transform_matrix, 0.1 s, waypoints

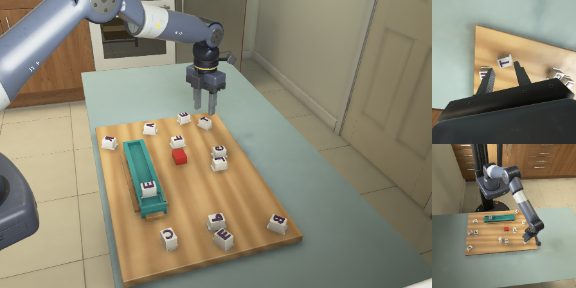R 694 0 85, 0 0 -100, 12 -99 0, 44. Base. Camera 25 -729 623, 59 59 -56, 73 -68 5
matrix: 0.993 0.119 0.000 0.694 0.119 -0.993 -0.004 0.000 0.000 0.004 -1.000 0.085; gripper: 0.044
base: 0.000 0.000 0.000

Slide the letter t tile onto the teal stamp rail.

matrix: 0.993 0.119 0.000 0.694 0.119 -0.993 -0.004 -0.001 0.000 0.004 -1.000 0.077
